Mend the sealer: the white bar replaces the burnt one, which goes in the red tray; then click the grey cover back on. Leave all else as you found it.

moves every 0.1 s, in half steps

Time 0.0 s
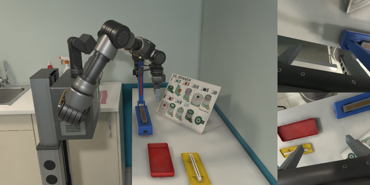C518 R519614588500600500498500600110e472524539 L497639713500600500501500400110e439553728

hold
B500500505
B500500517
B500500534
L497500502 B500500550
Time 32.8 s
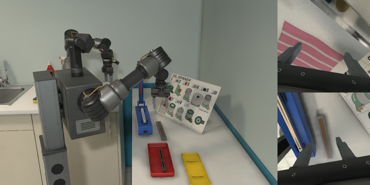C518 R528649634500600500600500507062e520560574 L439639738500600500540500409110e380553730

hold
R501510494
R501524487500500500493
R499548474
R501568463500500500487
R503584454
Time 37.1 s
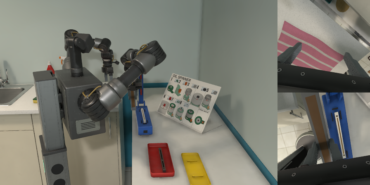C518 R486638647498597525600500506029e514553576 L439639738500600500540500409110e380553730

R506508498498500501500
R516518499495500503500
R530538499487500506500
R544556497480498509500
R555572496475498510500
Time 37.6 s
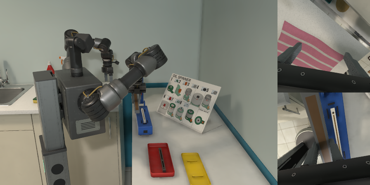C518 R492646647494599515600505507029e516558579 L439639738500600500540500409110e380553730

R558576497473498511500
R549570498477498509500
R537558497485500506500
R519544497492500503500
R508532497
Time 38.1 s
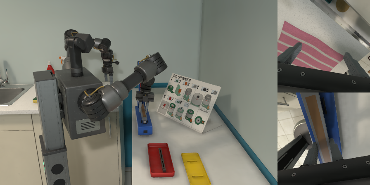C518 R502661646487599501599513506029e517569586 L439639738500600500540500409110e380553730

R500522500
R500516500
R500512500
R499510498
R499506496499500498500
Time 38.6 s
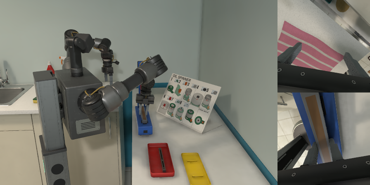C518 R502664646488599501599512506029e517572587 L439639738500600500540500409110e380553730

R500504493497500499500
R504504495496500498500
R506506498498500497500
R507508500499500488500
R504508499499500481500
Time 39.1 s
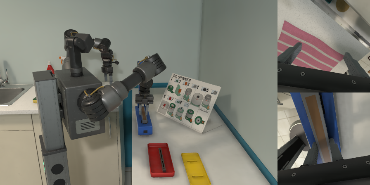C518 R502664646495600501600505506029e516571588 L439639738500600500540500409110e380553730

R503508501500500486500
R500508500498500494500
hold
hold
hold
R501510502
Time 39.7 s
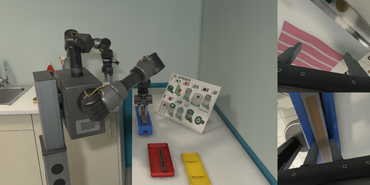C518 R502665646499600499600501506029e514570590 L439639738500600500540500409110e380553730

R501516502
R501522502
R501526502
R501528502
hold
R502528503
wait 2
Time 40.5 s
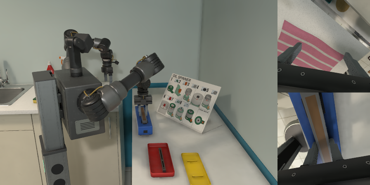C518 R502666645500600500600500506029e514570590 L439639738500600500540500409110e380553730

R502516503
R502506503
R502500503
R502496503
hold
hold
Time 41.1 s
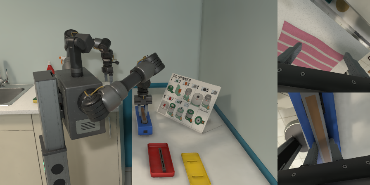C518 R502666645500600500600500506029e514570590 L439639738500600500540500409110e380553730

hold
R502496503502500499519
hold
hold
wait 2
R499490498
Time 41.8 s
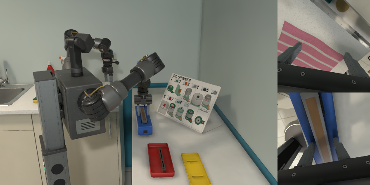C518 R502665646500600500600500506048e514570590 L439639738500600500540500409110e380553730

R499478498
R500454500
R500432500501500502506e487452485
R501412504506500501500e488440472
R499402506513500501513e493438461
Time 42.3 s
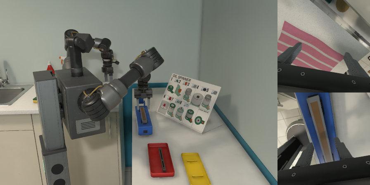C518 R502652646500600502600500506054e512561587 L439639738500600500540500409110e380553730

R498398508517500500500
R501396512520500501506
R501404512520500501500
R500418510518500502500
R498440508513500501500
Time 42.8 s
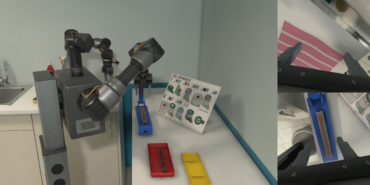C518 R502629649499598518600500506068e512549575 L439639738500600500540500409110e380553730

R501464504508500502500
R499482503
R500494500500500500503
hold
hold
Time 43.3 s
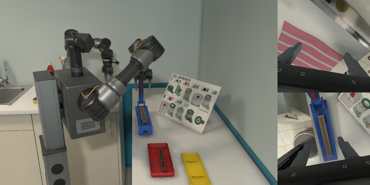C518 R502624650499598521600500506071e511547573 L439639738500600500540500409110e380553730

hold
hold
hold
hold
hold
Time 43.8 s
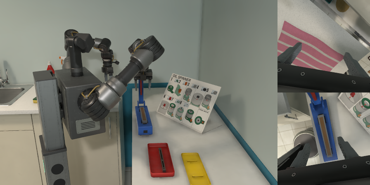C518 R502624649499598521600500506071e511547573 L439639738500600500540500409110e380553730

R500500500
hold
hold
hold
hold
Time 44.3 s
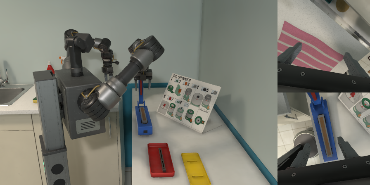C518 R502624650499598521600500506071e511547573 L439639738500600500540500409110e380553730

done
